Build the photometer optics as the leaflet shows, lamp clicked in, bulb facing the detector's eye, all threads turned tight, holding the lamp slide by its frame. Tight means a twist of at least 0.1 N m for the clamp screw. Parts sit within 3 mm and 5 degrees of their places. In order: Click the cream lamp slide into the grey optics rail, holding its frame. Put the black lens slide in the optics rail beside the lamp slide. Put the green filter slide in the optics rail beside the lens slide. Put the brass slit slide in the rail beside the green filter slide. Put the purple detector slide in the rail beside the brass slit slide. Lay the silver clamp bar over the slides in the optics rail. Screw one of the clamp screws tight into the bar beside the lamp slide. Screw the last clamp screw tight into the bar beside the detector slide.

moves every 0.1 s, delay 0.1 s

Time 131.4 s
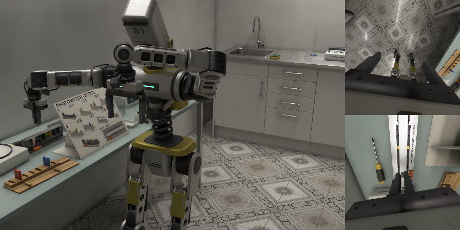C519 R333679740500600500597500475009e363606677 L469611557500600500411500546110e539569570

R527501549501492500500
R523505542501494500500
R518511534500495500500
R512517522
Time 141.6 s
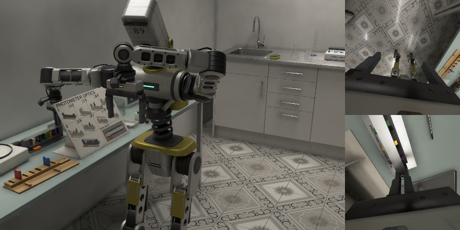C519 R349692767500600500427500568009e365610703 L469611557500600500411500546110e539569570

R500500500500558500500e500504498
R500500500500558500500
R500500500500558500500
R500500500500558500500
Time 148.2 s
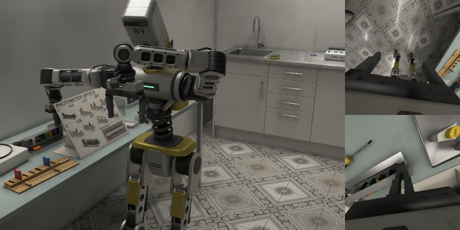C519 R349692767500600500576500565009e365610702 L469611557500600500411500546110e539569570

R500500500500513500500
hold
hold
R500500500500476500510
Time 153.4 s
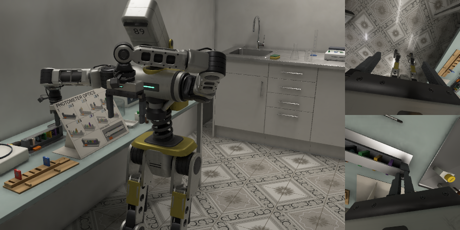C519 R349692767500600500501500600009e365610703 L469611557500600500411500546110e539569570

R500500500500558500500
R500500500500558500500
R500500500500555500500
R500500500500535500500
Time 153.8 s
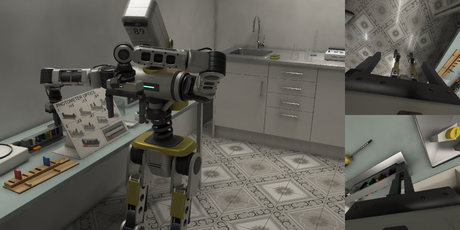C519 R349692767500600500576500566009e365610703 L469611557500600500411500546110e539569570

R500500500500514500500
hold
hold
R500500500500475500510e500504499
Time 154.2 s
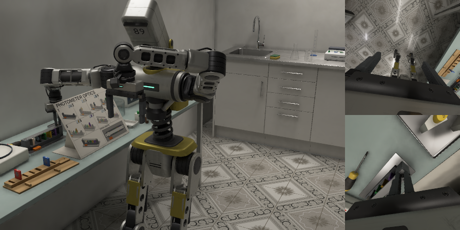C519 R349692767500600500588500548009e365610703 L469611557500600500411500546110e539569570

R500500500500451500500
R500500500500441500500
R500500499500441500500
R500500500500441500500
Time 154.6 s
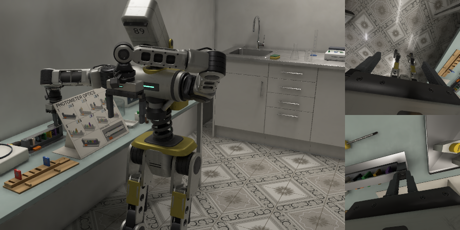C519 R349692768500600500540500592019e365611702 L469611557500600500411500546110e539569570

R500500500500441500500
R500500500500440500500
R500500500500440500500
R500500500500440500500
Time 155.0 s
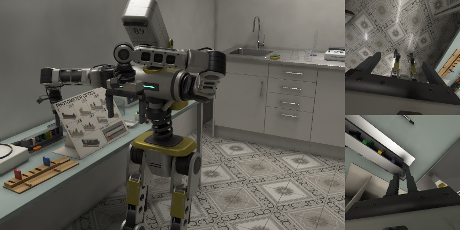C519 R349692767500600500455500589019e365610703 L469611557500600500411500546110e539569570

R500500500500441500500e500502500
R500500500500441500500
R500500500501440500500
R500500500500440500500
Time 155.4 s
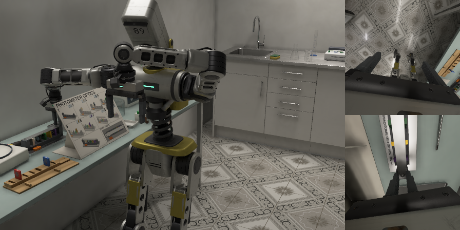C519 R349692767500600500403500524019e365610703 L469611557500600500411500546110e539569570

R500500500500441500500
R500500500500441500500
R500500500500440500500
R500500500500440500500
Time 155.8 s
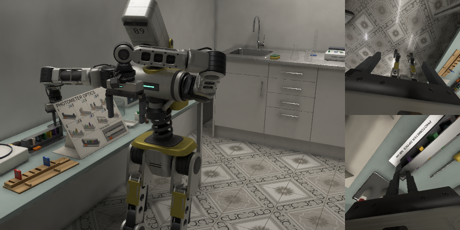C519 R349692767500600500419500441019e365609703 L469611557500600500411500546110e539569570

R500501500500441500500e500502501
R500500500500441500500
R500501500500440500500
R500501500500440500500
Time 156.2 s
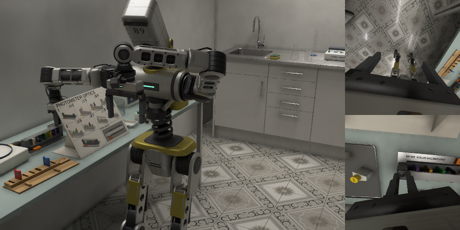C519 R349692767500600500493500400019e365609703 L469611557500600500411500546110e539569570

R501501500500441500500
R501501501500441500500
R501501501500444500500
R500501501500464500500
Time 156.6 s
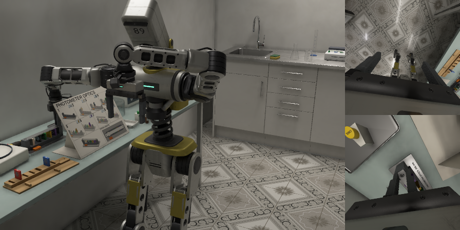C519 R349692767500600500571500430019e365608704 L469611557500600500411500546110e539569570

R499501500500486500500
hold
hold
R499501499500525500481
